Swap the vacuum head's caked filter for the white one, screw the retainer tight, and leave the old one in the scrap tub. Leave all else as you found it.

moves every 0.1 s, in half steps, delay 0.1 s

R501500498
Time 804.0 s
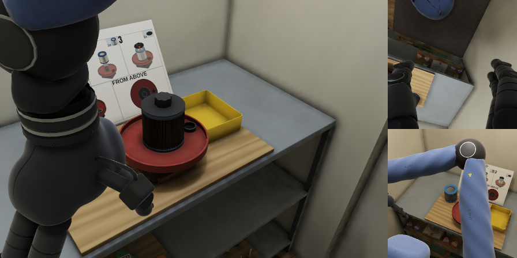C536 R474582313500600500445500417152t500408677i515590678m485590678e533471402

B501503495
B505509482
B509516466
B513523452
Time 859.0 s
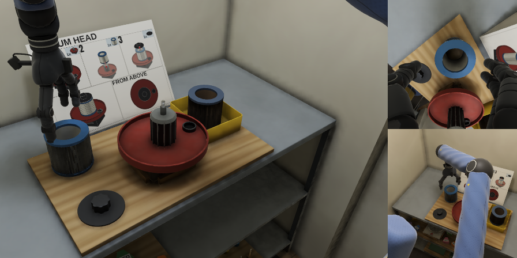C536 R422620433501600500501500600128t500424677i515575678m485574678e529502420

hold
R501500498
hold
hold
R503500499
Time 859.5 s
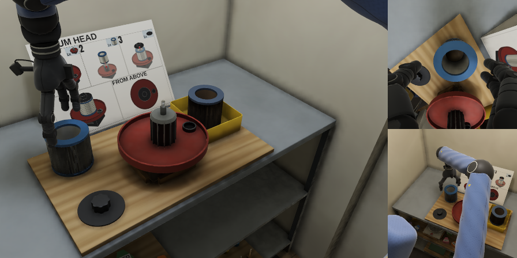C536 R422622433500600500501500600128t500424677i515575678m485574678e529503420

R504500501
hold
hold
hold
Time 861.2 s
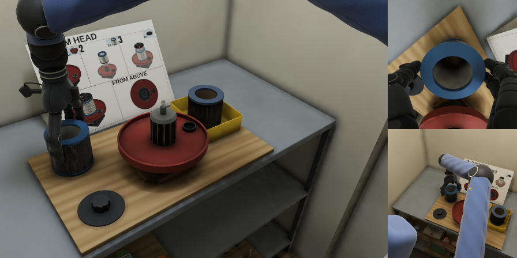C536 R422638435500600500501500600120t500428677i515571678m485571678e527512423

Rt500507500i500489500m500489500
Rt500494500i500501500m500501500
Rt500504501i500494500m500493500
R503500499500502500500t500519501i500485500m500485500
R501496498t500530499i500476499m500476499
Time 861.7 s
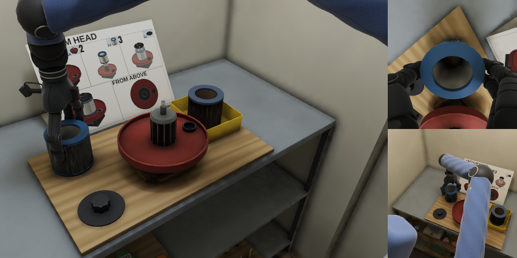C536 R422637435500600500502500600108t500432677i515564678m485564678e527512423

R501476498500498500500i500478500
R501450498t500532497i500472498m500471498
R501424498t500532497
R501406498
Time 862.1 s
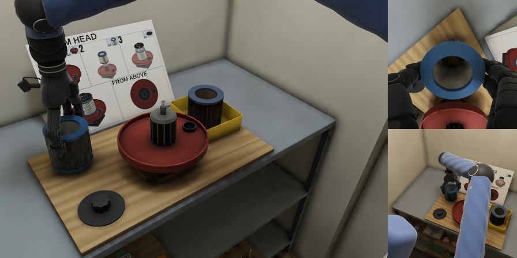C536 R423632435500600500502500600102t500436677i515561678m485562678e528509423

R501396498501498498500
R503392499
R507394498500500500500
R519396501
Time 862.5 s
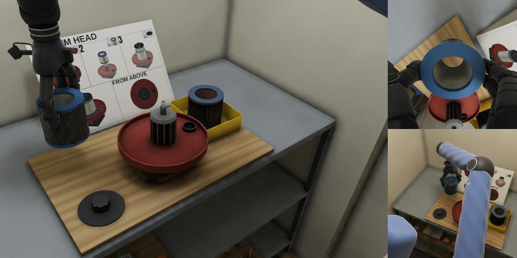C536 R423610435500600500501500600102t500437677i515561678m485562678e531496418

R538402501
R557414502
R579436506
R595456507
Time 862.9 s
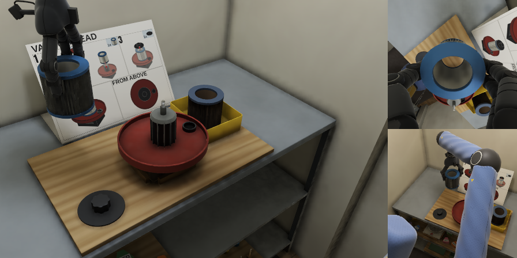C536 R431588436499600500501500600102t500437677i515561678m485562678e541481418

R604476508
R605492509
R608500508
R609500506
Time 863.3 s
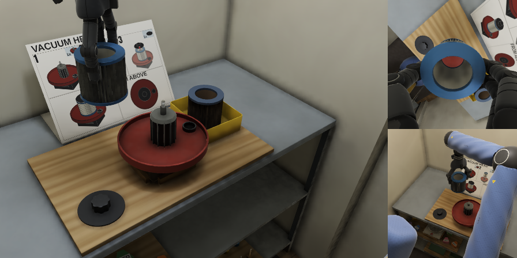C536 R452582438499600500501500600102t500437677i515561678m485562678e562471428

R608500508
R604502506
R587514507
R563524504
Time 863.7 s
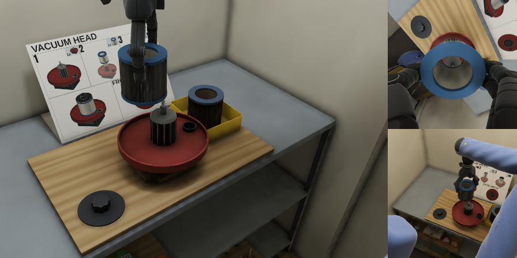C536 R476582439499600500501500600102t500437677i515561678m485562678e585467438

R532520499
R510506497
hold
R499500497501500498500
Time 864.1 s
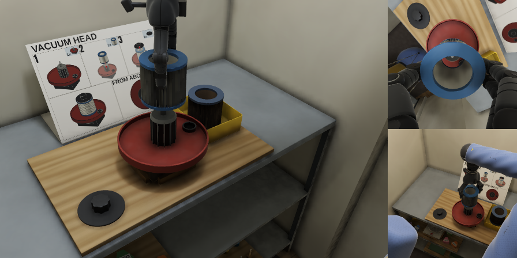C536 R485586440499600500501500600102t500437677i515561678m485562678e592468442

R501504498
R500520496
R498538495
R495552496
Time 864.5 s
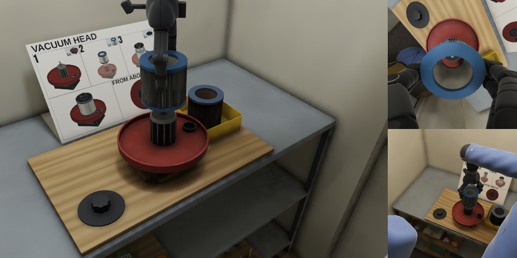C536 R485588440500600500501500600102t500437677i515561678m485562678e591468442

R498558495
R500558496
R501558496
R501558498
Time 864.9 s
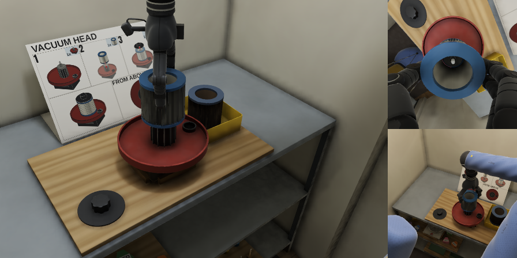C536 R485600440501600500501500600102t500437677i515561678m485562678e587475446

R499556497
R500550496
R500544496
R501534498
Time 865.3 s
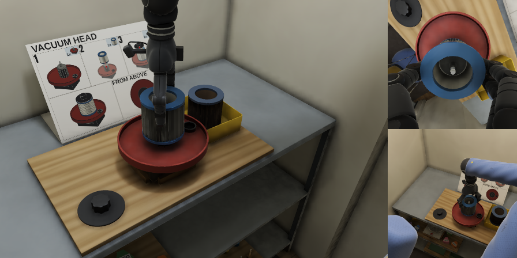C536 R485613440501600500501500600102t500437677i515561678m485562678e584482450

R501524498
R500512496
hold
hold
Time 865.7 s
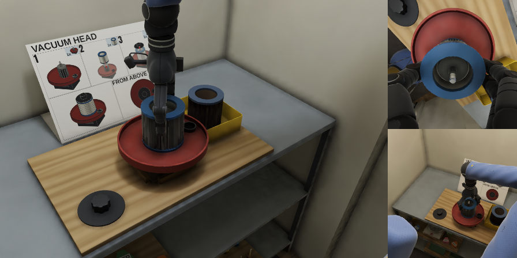C536 R485618440500600500501500600102t500437677i515561678m485562678e583486451

Rt500524499i500479499m500478499
Rt500508500i500493500m500492500
R499502497500502500500t500499500i500501500m500501500
R499498497t500498500i500502500m500502500
R501476498500500500500t500497500i500503500m500503500
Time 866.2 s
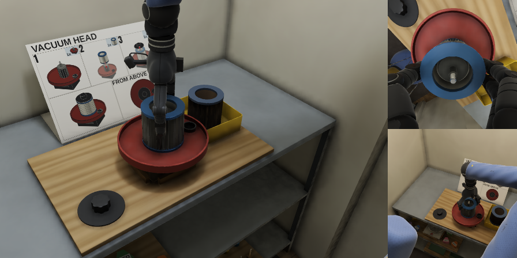C536 R484618440500600500502500600106t500435677i515563678m485563678e583486451

R500448496500498500500t500497500i500504500m500504500
R495424490t500491500i500508500m500509500
R487418483t500493500m500507500
R468440459m500504500e475464465
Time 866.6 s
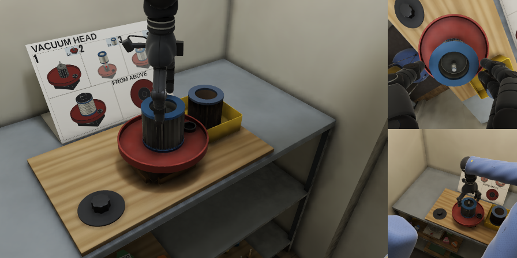C536 R484605439500600500501500600118t500429677i515569678m485570678e586480449

R448470432t500499500
R439490418
R439498418
R439500418
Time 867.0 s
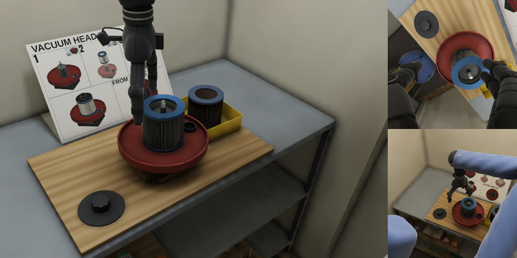C536 R472599424500600500501500600123t500426677i515571678m485572678e577475441

R441502418
R441506418
R441514418
R449540430
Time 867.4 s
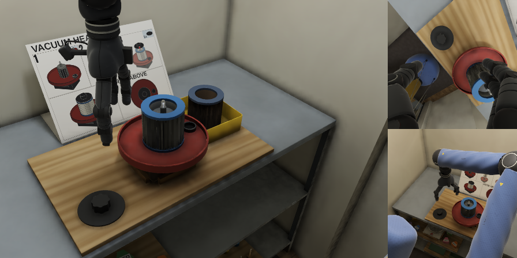C536 R459600407500600500501500600123t500426677i515571678m485572678e562477433

R462570446e439542482
R475586465
R487596478
R495600490
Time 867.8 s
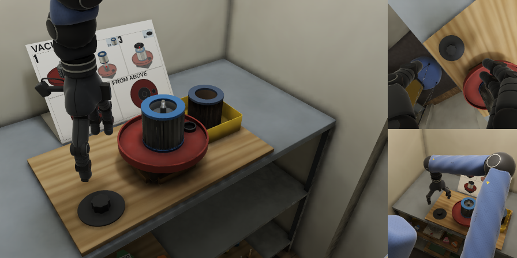C536 R451615396501600500501500600123t500426677i515571678m485572678e548485428

R500600496
R501590498
R501576498
R501542498
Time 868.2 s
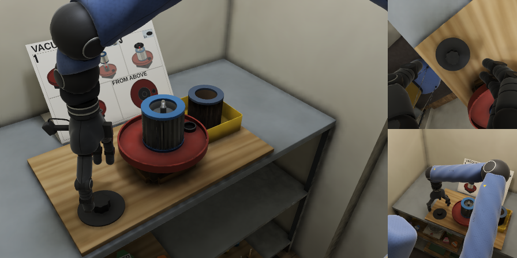C536 R450637396501600500501500600123t500426677i515571678m485572678e541499431

R503514499
hold
hold
R499520497t500505500i500496500m500496500
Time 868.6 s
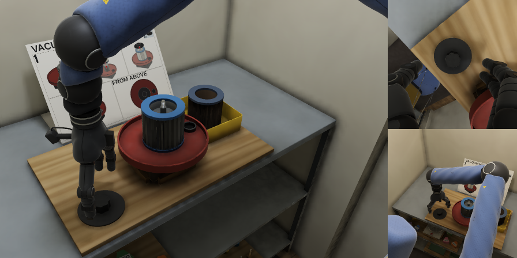C536 R451640396500600500501500600123t500426677i515571678m485572678e540502432

R500538496t500513500i500488500m500488500
R500546496m500488500
R500542496i500488500m500488500
R501536496t500504500i500488500m500488500
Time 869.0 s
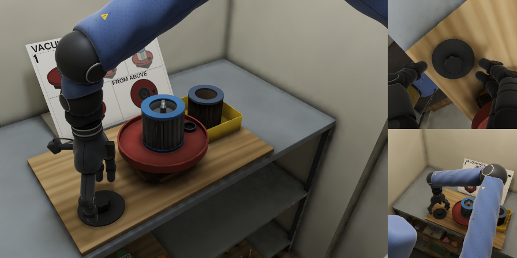C536 R450648395500600500501500600101t500437677i515561678m485561678e538507432

R501526498t500504500i500488500m500488500
R501514498t500506500i500488500m500488500
Rt500508500i500488500m500488500
Rt500509500i500489500m500488500
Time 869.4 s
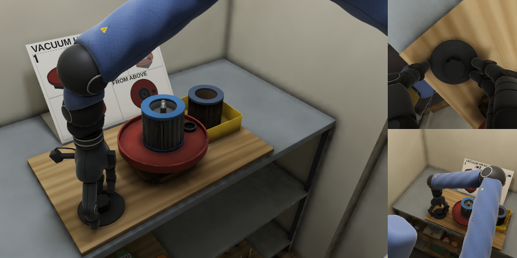C536 R450653395500600500501500600082t500443677i515547678m485547678e536511433

Rt500509500i500495500m500495500
Rt500511500i500496500m500496500
Rt500511500m500498500
Rt500507499i500492499m500492499
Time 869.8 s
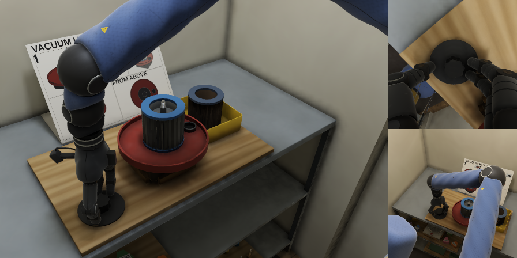C536 R450653395500600500501500600062t500454677i515539678m485539678e536511433

Rt500503500i500499500m500499500
Rt500506499i500496499m500496499
Rt500516497i500490498m500490498
Rt500507500i500492500m500492500
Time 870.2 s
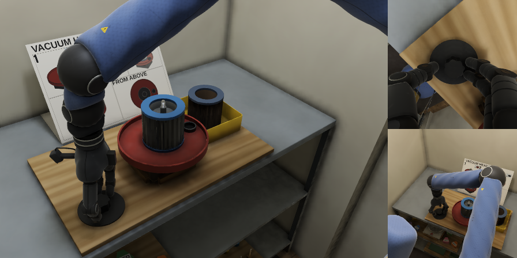C536 R450653395500600500501500600050t500462676i515535678m485535678e536511433

R500502500500502500500t500510501i500490501m500490501
Rt500502500i500499500m500499500
Rt500514495i500492497m500492497
R501498498t500525490i500484494m500484494
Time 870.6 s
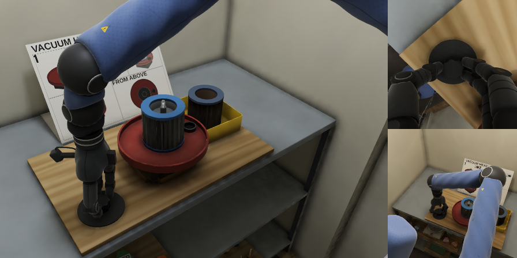C536 R450653395500600500502500600036t500470676i515528678m485528678e536511433

R501478498t500526489i500481493m500481493
R501452498500498500500t500527489i500478493m500478493
R501430498
R499414497t500526490e518440485
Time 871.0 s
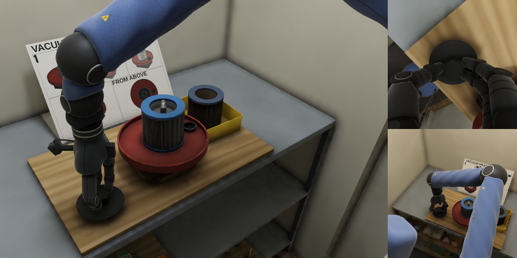C536 R450645395500600500501500600032t500473675i515528677m485528677e538507433

R501406498
R501402498
R501400498501496498500
R502400501501494498500
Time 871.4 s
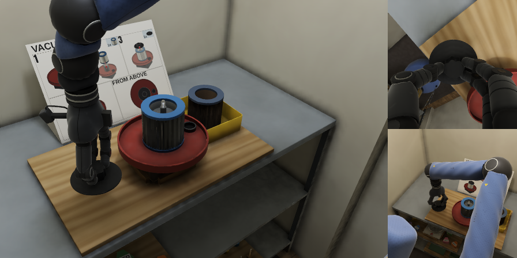C536 R450624395500600500501500600032t500473675i515528677m485528677e544494430

R504404506500490500500
R513408517500488500500
R529422536501488498500
R543440552501488498500
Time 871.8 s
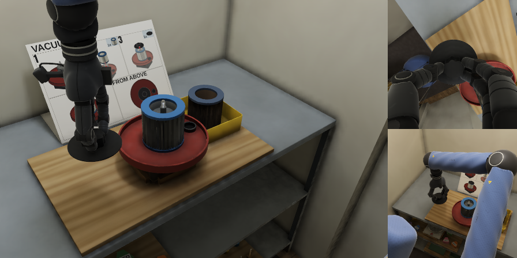C536 R453603398499600500493500600032t500473675i515528677m485528677e551480427

R552468566498488499500
R560490575498488499500
R561500578501488498500
R560498575501488498500e561486527
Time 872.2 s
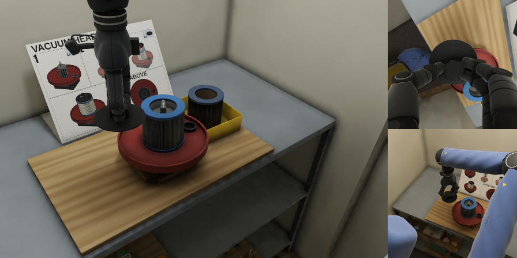C536 R465597414500600500483500599032t500473675i515528677m485528677e566473433

R560498573500488500500e563486525
R560500575500488500500
R557504570501488498500
R548506560503488499500
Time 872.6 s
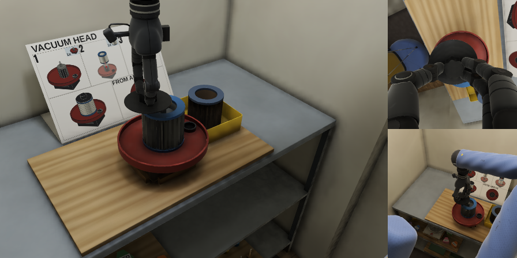C536 R480597433500600499473501596032t500473675i515528677m485528677e584471441

R532514540503490499500
R518520521500494500500
R508514507
hold
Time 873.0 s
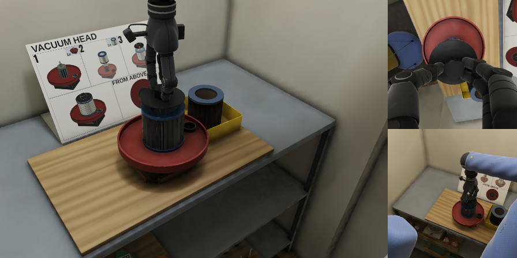C536 R485600440500600499468501595032t500473675i515528677m485528677e588472444

R500498496503500499500
hold
R499502497
R497504497
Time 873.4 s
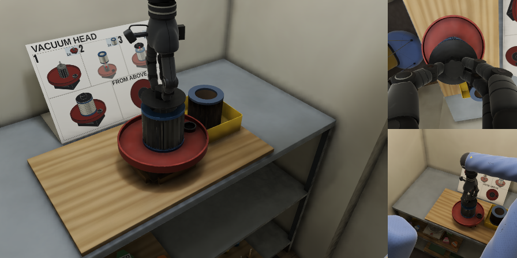C536 R485600440500600500468500595032t500473675i515528677m485528677e588472443

R495506496
R497510497
R499514497
R501514498
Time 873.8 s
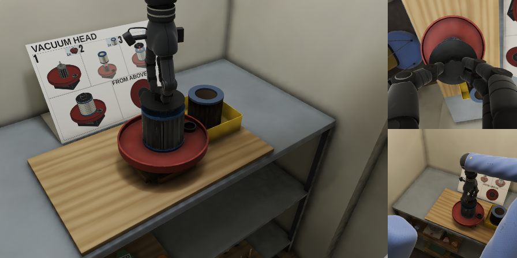C536 R485602440500600500468500595032t500473675i515528677m485528677e587473444

R501512498
R501514496
hold
R501514498
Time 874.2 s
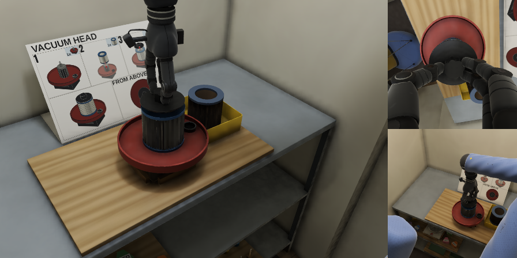C536 R484603440500600500468500595032t500473675i515528677m485528677e586473444

hold
hold
R501500496
R501488496
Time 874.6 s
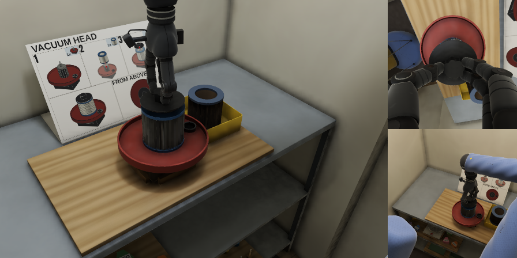C536 R485602440500600500468500595032t500473675i515528677m485528677e586473444

R500486496
hold
R499498497
hold
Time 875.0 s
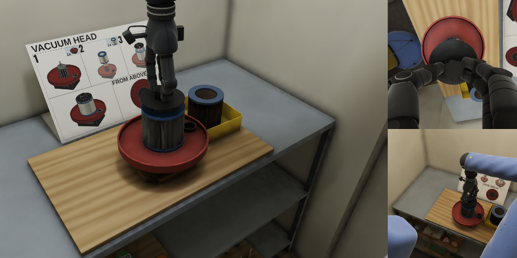C536 R485601440500600500468500595032t500473675i515528677m485528677e587472444

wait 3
R500500496
hold
hold
R501502496
R501504496
R501508496
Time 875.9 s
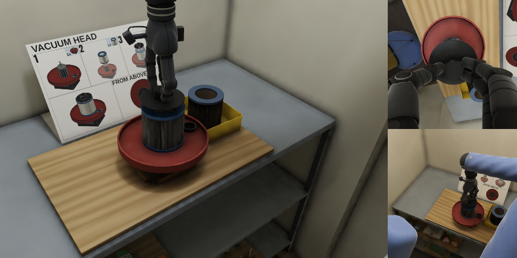C536 R485601439500600500468500595032t500473675i515528677m485528677e587472444

R501514498
R501514498
R500512496
R500508496
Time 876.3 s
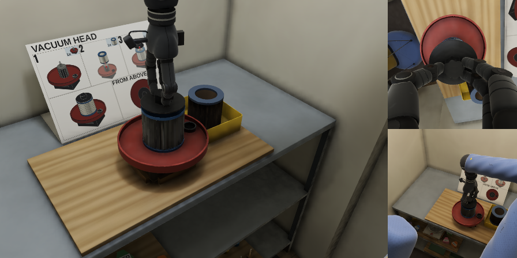C536 R485604440500600500468500595032t500473675i515528677m485528677e586474444

R499504497
R499502497
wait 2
R499502497500522500500
R498502495500548500500
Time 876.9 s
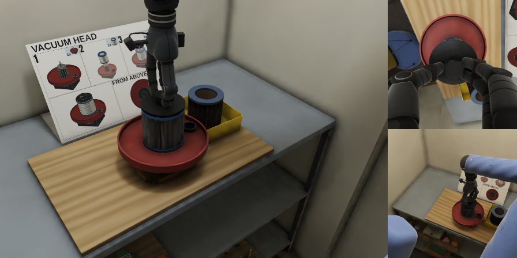C536 R485604440500600501468500595032t500473675i515527677m485528677e586474445

R497502497500572500500
R497502497500590500500e501528520
R497500497498598499500
R497500497500598500500
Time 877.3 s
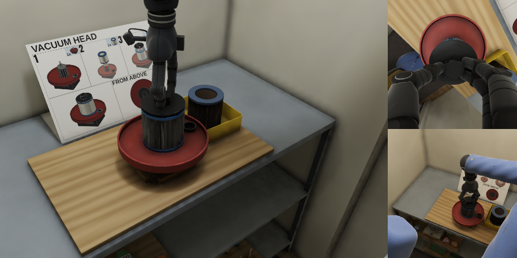C536 R485604440500600501519499598032t500473675i515527677m485528677e587479448

R499500497500596500500e501528520
R499500497500598500500
R500500496500600500500
R500500496500598500500
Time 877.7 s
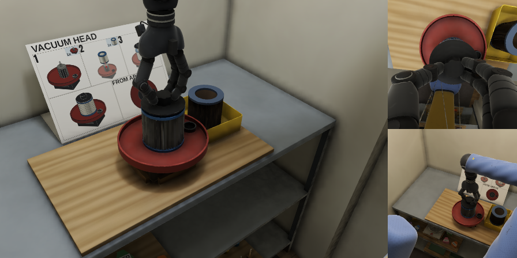C536 R484604440500600500581500558032t500473675i515528677m485528677e588485453

R500500496500598500500e501526513
R500500496500596500500
R500500496500594500500
R500500496500594500500
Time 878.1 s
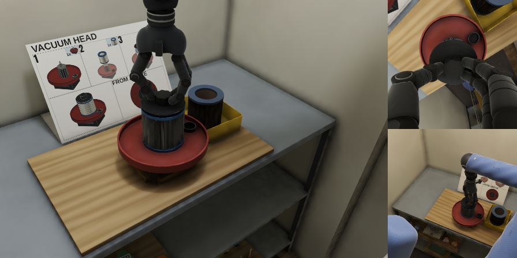C536 R484604440500600500599500486032t500473675i515527677m485527677e589492456

R500500496500594500500e498522510
R500500494500594500500
R500500494500592500500
R500500494500592500500
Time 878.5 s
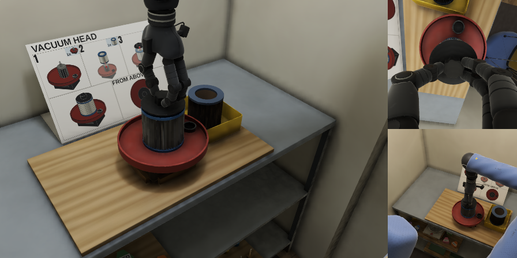C536 R485605441500600500565500424032t500472675i515527677m485527677e589497459

R500500494501594498500e497518508
R500500494501594498500e497510503
R500500494500590500500e498490495
R500500494500588500500e500490496
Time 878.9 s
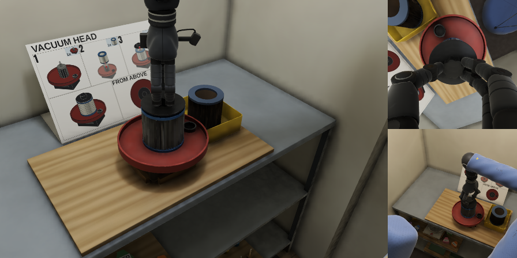C536 R485605441500600500498500400032t500472676i515527677m485527677e589501461

R500500494500586500500
R498500493500586500500e500516506
R498500493500586500500e498488495
R498500493500588500500e498484493
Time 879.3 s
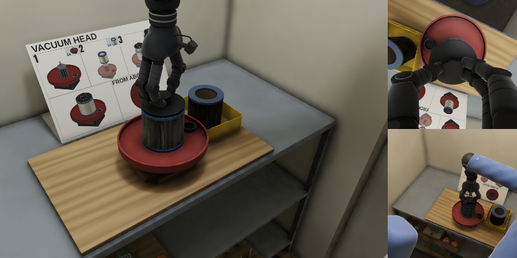C536 R485605441500600500436500423032t500472676i515527677m485527677e590501461

R498500493500592500500
R498500493500592500500e500516506
R498500493500588500500e500490496
R498500493500588500500e500488496
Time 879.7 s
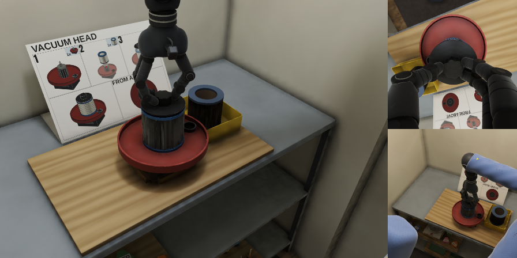C536 R485605440500600500402500482032t500472676i515527677m485527677e589501461

R498500493500590500500
R498500493500588500500e499520508
R498500493500556500500
R498500495500520500500
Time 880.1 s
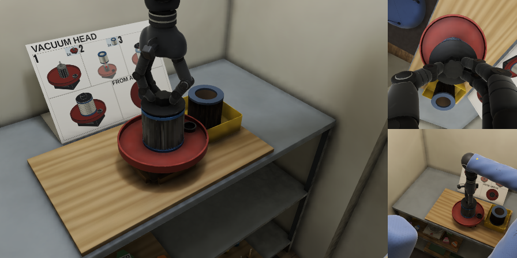C536 R485605440500600500412500548032t500472676i515527677m485527677e589501461

hold
hold
Rt500522492i500483495m500483495e500490496
R498500495500498500500t500509497i500493498m500493498e499480491
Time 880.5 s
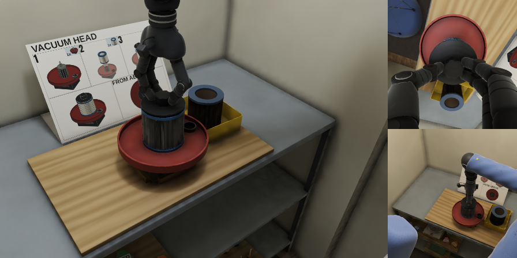C536 R485605440500600500417500556032t500472676i515527677m485527677e589502462

Rt500499500i500501500m500501500e500476489
R500500496500490500500t500498500i500502500m500502500
R500500496500458500500t500497500i500503500m500503500e499480491
R500500496500424500500t500497500i500504500m500504500
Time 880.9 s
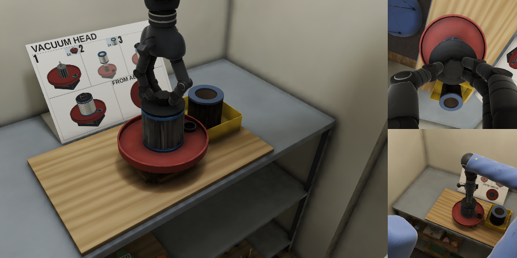C536 R485605440500600500415500553036t500470676i515529678m485529678e589498460

R499498497500408500500t500497500e499476487
R500500500500406500500t500498500
R501498498500406500500e500474487
R500500500500408500500t500498500i500502500m500501500
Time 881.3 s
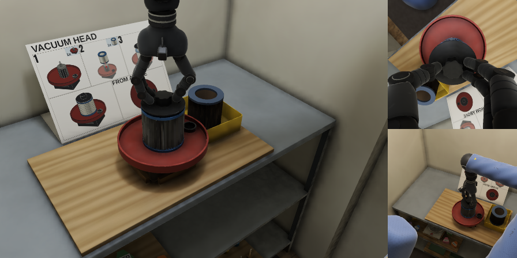C536 R485604440500600500400500491043t500466676i515532678m485532678e589492457

R498500499500408500500m500502500e497474484
R498500499500408500500
R499496497500406500500
R499498497500410500500
